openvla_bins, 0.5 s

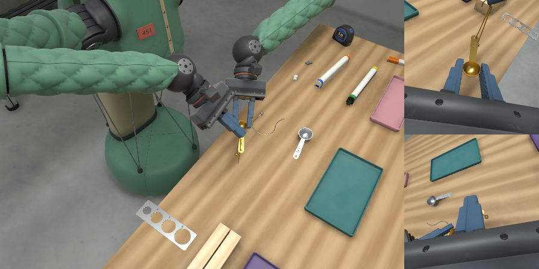R 93 -6 802, 71 65 27, -56 76 -33, 0. L 111 -31 906, -9 99 -10, -99 -8 6, 27. Camera 782, 1 -62 -79

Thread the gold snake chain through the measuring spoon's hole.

138 162 108 112 119 134 1 139 162 108 127 127 129 0
